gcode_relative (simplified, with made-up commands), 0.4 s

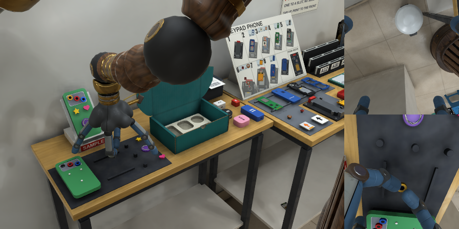R 588 -158 893, 0 0 -100, -48 88 0, 10, tips 0 -15 162, 122 0 174, 0 15 163, -125 0 173. L 729 242 1123, 0 0 -100, 0 -100 0, 195, tips 0 110 179, 110 0 179, 0 -110 179, -110 0 179. Camera 3 489 1552, 43 -73 -52, -86 -50 0

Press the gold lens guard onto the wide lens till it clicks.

T1 G91 G1 X72.4 Y85.1 Z3.8 A0.1 B0.2 C7.1 S0.0
T1 M100 (ring) 1.4 0.0 0.5
T2 G91 G1 X0.4 Y-0.1 Z-0.2
